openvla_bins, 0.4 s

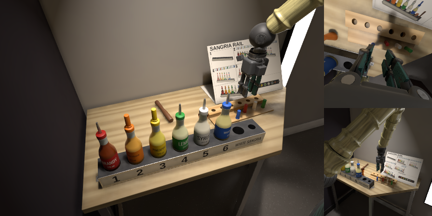R 372 -77 823, 5 79 61, 96 -20 18, 34. Camera 623, -6 -79 -61

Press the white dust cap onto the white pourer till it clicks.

177 134 170 128 128 128 78
